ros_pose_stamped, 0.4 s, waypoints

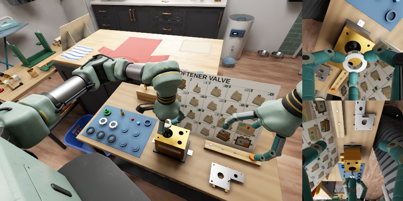R 515 -177 243, -8 26 -96, -97 20 14, 110, tips 0 -63 147, 55 31 147, -55 31 147. L 438 66 171, 0 0 -100, 22 97 0, 37, tips 0 31 134, 22 -11 132, -22 -11 132. Base. Camera 178 -125 651, 49 49 -72, 64 -76 -8
right_pose: {position: {x: 0.5152, y: -0.1769, z: 0.2428}, orientation: {x: -0.619, y: 0.773, z: 0.131, w: 0.051}}
right_gripper: {position: 0.1098}
right_thumb: {thumb_x: 0.0000, thumb_y: -0.0627, thumb_z: 0.1467}
right_index: {index_x: 0.0546, index_y: 0.0314, index_z: 0.1466}
right_middle: {middle_x: -0.0546, middle_y: 0.0314, middle_z: 0.1466}
left_pose: {position: {x: 0.4379, y: 0.0657, z: 0.1714}, orientation: {x: 0.112, y: 0.994, z: 0.002, w: 0.002}}
left_gripper: {position: 0.0371}
left_thumb: {thumb_x: 0.0000, thumb_y: 0.0306, thumb_z: 0.1338}
left_index: {index_x: 0.0216, index_y: -0.0109, index_z: 0.1320}
left_middle: {middle_x: -0.0221, middle_y: -0.0113, middle_z: 0.1319}
base: {forward: 0.0000, left: 0.0000, turn_left: 0.000}

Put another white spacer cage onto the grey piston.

right_pose: {position: {x: 0.5154, y: -0.1770, z: 0.2426}, orientation: {x: -0.619, y: 0.773, z: 0.131, w: 0.050}}
right_gripper: {position: 0.1097}
right_index: {index_x: 0.0548, index_y: 0.0313, index_z: 0.1465}
right_middle: {middle_x: -0.0548, middle_y: 0.0313, middle_z: 0.1465}
left_pose: {position: {x: 0.4402, y: 0.0590, z: 0.1265}, orientation: {x: 0.109, y: 0.994, z: 0.003, w: 0.001}}
left_gripper: {position: 0.0221}
left_thumb: {thumb_x: 0.0000, thumb_y: 0.0273, thumb_z: 0.1325}
left_index: {index_x: 0.0149, index_y: -0.0084, index_z: 0.1290}
left_middle: {middle_x: -0.0149, middle_y: -0.0085, middle_z: 0.1282}
base: {forward: -0.0001, left: 0.0000, turn_left: 0.000}
